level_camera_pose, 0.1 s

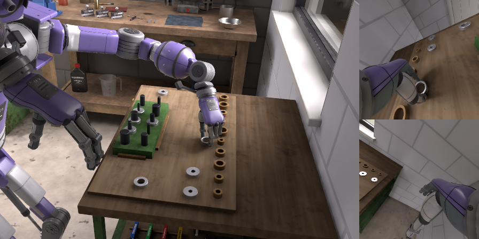R -178 365 498, 0 100 0, 97 0 -22, 96, tips 15 -12 123, 21 106 124, 4 106 125, -13 107 122. L 119 664 986, 0 100 0, -38 0 93, 21, tips 15 -21 124, 15 -71 125, 7 -44 71, -10 -40 63. Base. Camera 690, 2 51 86, 100 -4 0
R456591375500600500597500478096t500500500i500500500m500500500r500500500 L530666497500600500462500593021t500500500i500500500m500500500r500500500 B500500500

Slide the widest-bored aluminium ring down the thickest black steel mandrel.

L530665497500600500462500593006t501482496i502518495m500500497r500500498
